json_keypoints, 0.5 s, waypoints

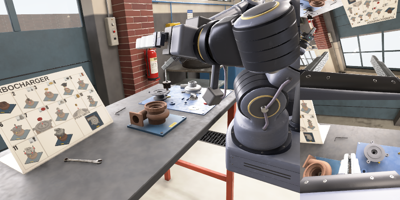R 527 -61 215, 74 20 -65, 26 -97 0, 5. L 213 385 352, 94 -34 -7, 35 90 27, 110. Base. Camera -55 775 394, 61 -73 -32, -78 -61 -10
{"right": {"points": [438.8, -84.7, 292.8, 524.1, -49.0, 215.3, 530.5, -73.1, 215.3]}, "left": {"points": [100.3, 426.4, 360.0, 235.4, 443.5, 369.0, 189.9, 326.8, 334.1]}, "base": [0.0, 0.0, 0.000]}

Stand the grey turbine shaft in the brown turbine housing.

{"right": {"points": [403.4, 45.7, 327.3, 489.3, 79.3, 250.0, 494.5, 60.0, 250.0]}, "left": {"points": [100.3, 426.9, 359.7, 235.4, 443.9, 368.8, 189.9, 327.2, 333.9]}, "base": [-0.1, -0.1, 0.000]}
